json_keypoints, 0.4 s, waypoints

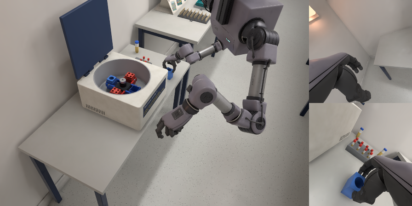R 195 -358 74, 0 0 -100, 63 -78 0, 46, tips 15 15 124, 23 76 125, 5 76 125, -11 40 66, -27 37 59. L 504 400 401, 0 1 -100, -100 0 0, 62, tips 15 -8 125, 24 -85 125, 5 -85 126, -11 -40 66, -27 -38 59. Base. Camera 785 957 1183, -25 -66 -71, -95 31 4
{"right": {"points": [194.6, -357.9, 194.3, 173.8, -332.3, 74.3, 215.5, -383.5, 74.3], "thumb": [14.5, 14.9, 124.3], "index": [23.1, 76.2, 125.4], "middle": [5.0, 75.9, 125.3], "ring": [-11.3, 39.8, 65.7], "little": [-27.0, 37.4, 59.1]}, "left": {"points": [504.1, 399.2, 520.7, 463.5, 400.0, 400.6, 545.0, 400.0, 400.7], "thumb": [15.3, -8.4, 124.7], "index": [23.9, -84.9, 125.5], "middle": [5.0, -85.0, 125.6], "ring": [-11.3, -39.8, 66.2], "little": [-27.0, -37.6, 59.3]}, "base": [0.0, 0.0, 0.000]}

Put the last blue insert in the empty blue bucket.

{"right": {"points": [194.3, -357.6, 196.1, 179.4, -339.3, 76.1, 209.3, -376.0, 76.1], "thumb": [19.7, 64.3, 105.2], "index": [21.1, 52.1, 119.3], "middle": [5.0, 54.3, 117.2], "ring": [-11.3, 39.9, 61.7], "little": [-27.0, 37.4, 56.0]}, "left": {"points": [504.3, 399.1, 520.7, 463.6, 399.9, 400.7, 545.2, 400.0, 400.8], "thumb": [15.4, -8.3, 124.7], "index": [24.2, -85.2, 125.5], "middle": [5.0, -85.1, 125.7], "ring": [-11.5, -39.8, 65.5], "little": [-27.3, -37.7, 59.0]}}
